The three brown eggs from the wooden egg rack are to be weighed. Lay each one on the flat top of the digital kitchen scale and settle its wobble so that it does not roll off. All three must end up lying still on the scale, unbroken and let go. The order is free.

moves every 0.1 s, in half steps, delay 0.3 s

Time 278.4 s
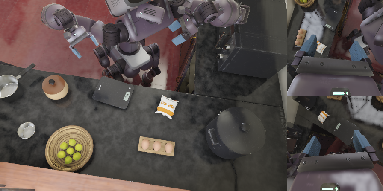C564 R452712405559558444420535452094e383740485 L551691416427566482495521598094e648700468

hold
R499494502 L498494503
R497484505498500499500e496480514 L496480507498500499500e493498493
R496468507497500498500e489458522 L494462510497500498500e484490495
R492454509e482438522 L491448511497500498500e477476503
R493444507498500499500e476428513 L492440509e474468508
R496448502e474426508 L497446501500500500500e475466510
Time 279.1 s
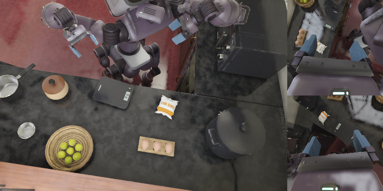C564 R451710406559557443420535452094e382738485 L551688417428567482495521598094e647700468

R501452498e473432502 L501452498500500500500e476466516
R501456503498500499500e472436499 L499456502e479466520
R499456502e471436498 L499456502e477462521
R500454500500500500500e469432493 L498454499e475460522
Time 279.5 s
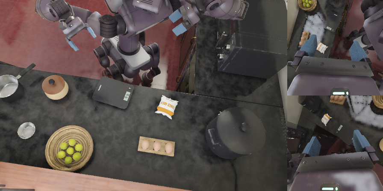C564 R450699407560556443420536451094e378725489 L549676419428567481495523597094e642694469

R501454498e472430488 L501456498e475462522
R502456497e473434486 L502460497e476464520
R502460497e473440486 L503462495e477466521
R502458497e475442480 L502460497e474464519
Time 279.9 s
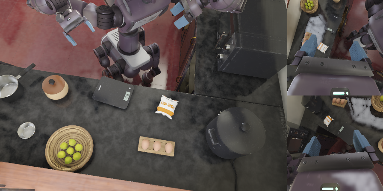C564 R450689408560555442420535451094e372712488 L549667419428567481495523597094e637686473

R502460497502500501500e475444475 L503462495502500501500e475466518
R503462495e476450466 L505466491e474470515
R507470493503500502500e478456463 L507474488502500501500e476476516
R507480493e484472462 L506484490502500501500e482486510
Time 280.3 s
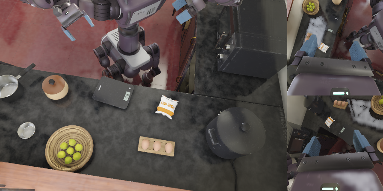C564 R450680407560555442420536451094e367699485 L549658419428567481495523597094e633679477

R504494493e492496467 L505500491503500502500e492502502
R503502495502500501500e498508480 Le498508496
Re501508491
hold
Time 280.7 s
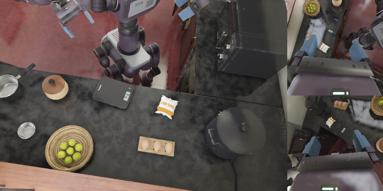C564 R451675406560557444420536452094e363690478 L550654417427566482495521598094e628674480

hold
L498496503
hold
R502502492504502493500
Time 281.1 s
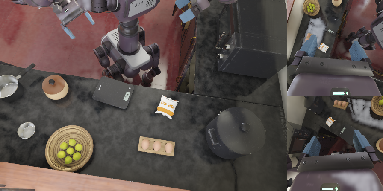C564 R452676405559558444420536452094e362691475 L551655416427566482495521598094e628675480

R499506486511506486500
R500512474518508474500
R501518461526510465500
R500524451533514457500
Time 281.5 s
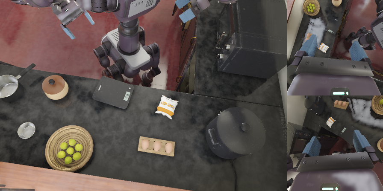C564 R452676404561557445421539453094e362691475 L551655416427566482495521598094e628675480

R498530442538518453500e500518481
R494536438542520451500e501522479
R490542433543522449500e500524481
R487550433544524452500e502518485
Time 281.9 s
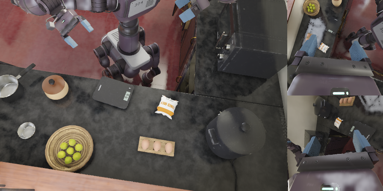C564 R452680396570551450431566470094e362693473 L551655416427566482495521598094e628675480

R485550437541524457500e501518487
R482552445537524462500e501518487
R483546452532520468500e501514491
R485538463525516475500e501506494
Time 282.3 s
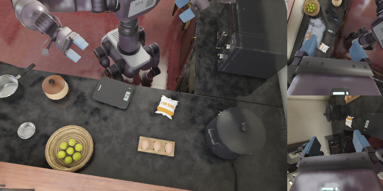C564 R450689383578540453456590503094e362697469 L551655416427566482495521598094e628675480

R490528478517512484500e502502497
R497514489e501500498
Re500502500
R497500501500500500500
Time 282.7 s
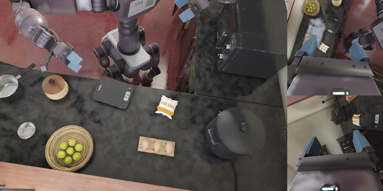C564 R447698373580534450477594527094e363700467 L551655416427566482495521598094e628675480

hold
hold
R505508491500500500461e502510489
R510518480e504522474
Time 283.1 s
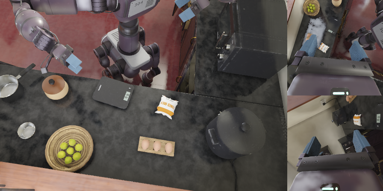C564 R446699373580533449480593529094e363701467 L551655416427566482495521598094e628675480

R517536461e506520459
R525550447e511506448
R535562435e516496432
R545570427e522494422
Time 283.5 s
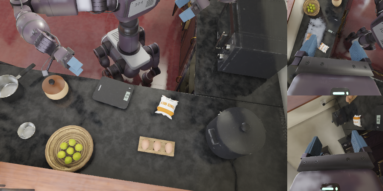C564 R448701370580533450480593529078e363703465 L551655416427566482495521598094e628675480

R553570425e530492413
R557572427e534492410
R563566428499500502500e539486409
R567562433499500506500e544476410
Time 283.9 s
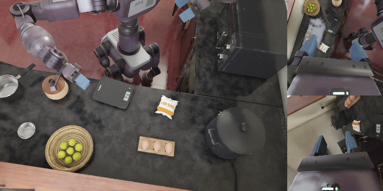C564 R455714357580533450480593530055e366704452 L551655416427566482495521598094e627674480

R562558444499502513500e552458412
R562548449497502520500e553434422
R549540462497502520500e557426430
R532522475498500515500
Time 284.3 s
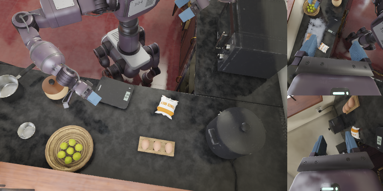C564 R468727343579535450478593529055e374701433 L551655416427566482495521598094e628675480

R515514488498500511500
R509508494499500506500
R508506495499500506500
R512506496499500506500
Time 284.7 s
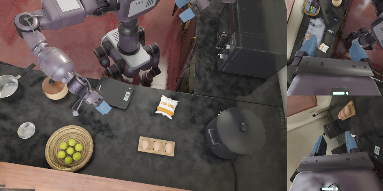C564 R477734336574543449467590528055e384690420 L551655416427566482495521598094e627675480

R513508494500500507500
R511506493500500507500
R507504493499500506500
R506506494499500506500
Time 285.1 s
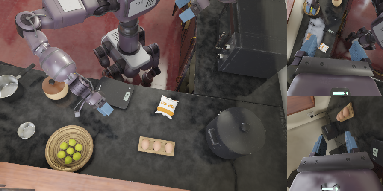C564 R479736335572546448463589527055e388685417 L551655416427566482495521598094e628675480

R508508495499500506500
R509506494499500506500
R509506494499502506500
R512508491499502509500e511502486
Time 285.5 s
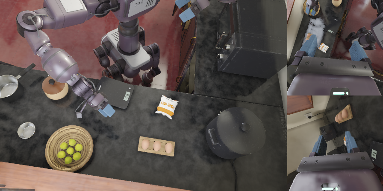C564 R480737333570549448459587527055e391681414 L551655416427566482495521598094e628675480

R519512488499500513500e515512479
R527516483498500518500e516528474
R528518482498500518500
R530522481497502520500
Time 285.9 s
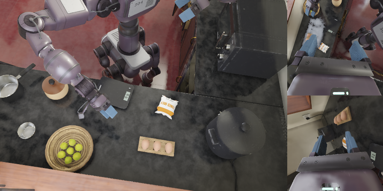C564 R483738332567552447455585526055e393681412 L551655416427566482495521598094e628675480

R541524476495502527500
R554530470494502536500
R562534468495500539500
R564534469495500539500
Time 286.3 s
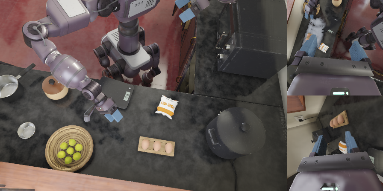C564 R489742328559560446444579525055e396688407 L551655416427566482495521598094e628675480

R563530473493500538500
R564528476493502538500
R564530476495502539500e594536454
R565530474495502539500
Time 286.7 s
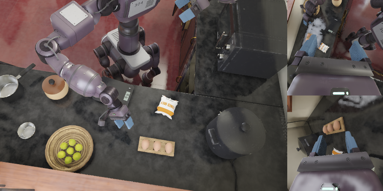C564 R501749322542571443425562522055e407703396 L551655416427566482495521598094e628675480

R567526475494500541500
R566528480494500541500e606516464
R566526480495502539500e609508471
R567526478493502538500
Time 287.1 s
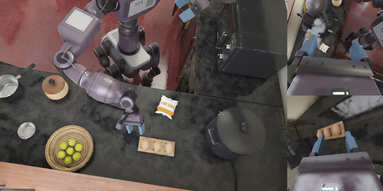C564 R514755317521577440411540520055e426711387 L551654416427566482495521598094e627674480

R572528478493500538500
R575536478495500535500
R571546476496500526500
R559548477498500515500
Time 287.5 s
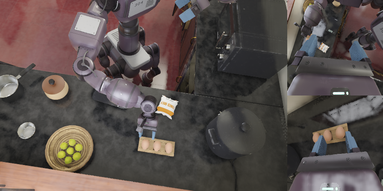C564 R528760312499577436403515520055e448714381 L551655416427566482495521598094e628675480

R534540483499500506500
R513528487
R502518492
R499508497
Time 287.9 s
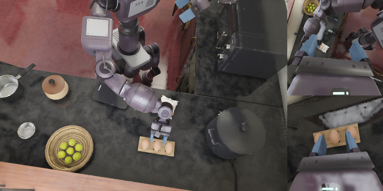C564 R541769308487575435402500520055e472719381 L551655416427566482495521598094e628675480

R500502500500500500500
hold
hold
R500508500501500498500
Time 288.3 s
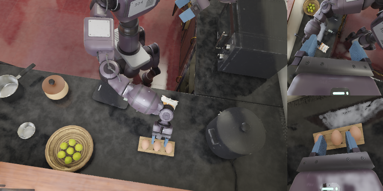C564 R542771306487574435402500520055e476721382 L551655416427566482495521598094e628675480

R500518500504500498500
R498532496508500498500
R498542492511500497500
R497544489508500498500
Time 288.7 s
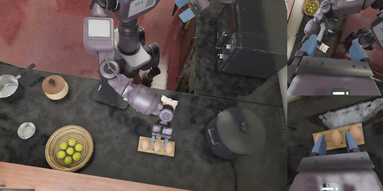C564 R542772306487575435402500520055e476721382 L551655416427566482495521598094e628675480

R497536489
R498526492
R498520492500500500485
R499514494
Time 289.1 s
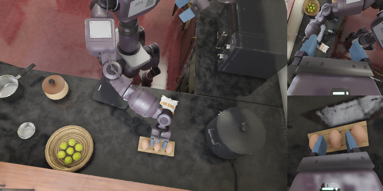C564 R541780305488579440402500520055e479724384 L551655416427566482495521598094e628675480

R499508497
hold
hold
hold
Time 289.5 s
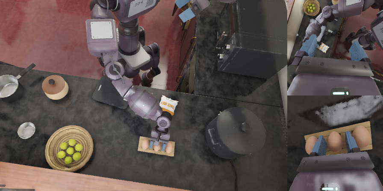C564 R541784303488579440402500520048e482726385 L551655416427566482495521598094e628675480

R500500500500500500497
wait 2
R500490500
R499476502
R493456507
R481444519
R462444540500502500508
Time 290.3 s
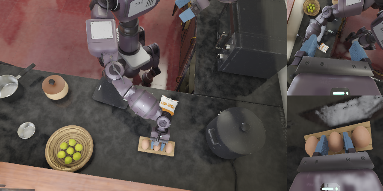C564 R541784303488579440402500520042e482726385 L551655416427566482495521598094e628675480

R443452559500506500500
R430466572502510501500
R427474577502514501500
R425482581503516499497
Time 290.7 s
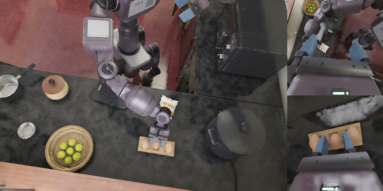C564 R537774307488579439402500520043e472721382 L551655416427566482495521598094e627674480

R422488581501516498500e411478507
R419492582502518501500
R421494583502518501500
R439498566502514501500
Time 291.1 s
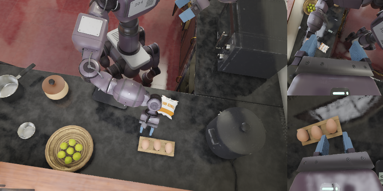C564 R523767322483579441404500528041e451717381 L551655416427566482495521598094e628675480

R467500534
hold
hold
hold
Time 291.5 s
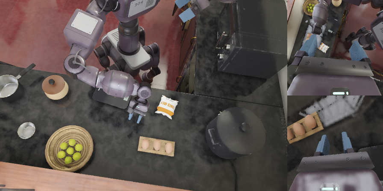C564 R508766338477579443408500538038e436714384 L551655416427566482495521598094e628675480

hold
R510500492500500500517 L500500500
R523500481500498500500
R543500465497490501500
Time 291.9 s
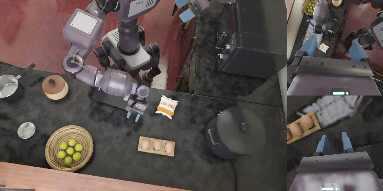C564 R507766339476579443408500539038e435713384 L551655416427566482495521598094e628675480

R558498451497482501500
R575498438494474501500
R587502431494468501500
R593506428493464500500
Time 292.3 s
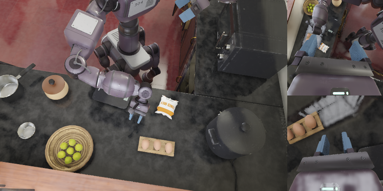C564 R511766335477579443407500537039e439715383 L551655416427566482495521598094e628675480

R591510429493466500500
R579514436494472501500
R564520445496478500500
R540522461497486501500
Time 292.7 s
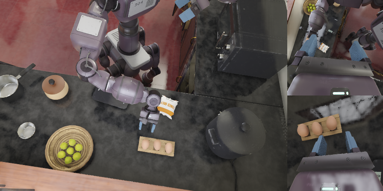C564 R528766322489576437402500517055e452717381 L551655416427566482495521598094e627675480

R522522476
R509512489
R502506497
hold
